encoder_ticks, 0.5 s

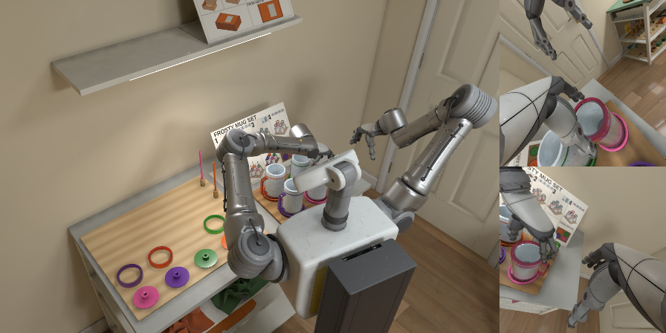R joints -3 146 -31 131 44 -2 90, 489 -466 269, 0 0 -100, 100 0 0, 104, tips 9 -10 133, 25 112 135, 7 113 135, -11 113 131. L joints 106 9 -94 83 98 -32 11, 547 -308 175, 2 0 -100, -9 100 0, 98, tips 9 7 134, 25 -106 137, 7 -109 135, -11 -44 69. Torso joints 694. Base. Camera -547 536 1320, 69 -33 -64, -42 -91 1
2013,3705,1691,3542,2546,2022,3076,104,9,-10,133,25,112,135,7,113,135,-11,113,131,3256,2153,983,2996,3168,1683,2169,98,9,7,134,25,-106,137,7,-109,135,-11,-44,69,694,0,0,2048

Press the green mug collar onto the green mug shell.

2013,3705,1691,3542,2546,2022,3076,104,9,-10,133,25,112,135,7,113,135,-11,113,131,3278,2310,981,3155,3183,1687,2168,104,9,11,133,25,-113,134,7,-112,135,-11,-44,71,694,0,0,2048
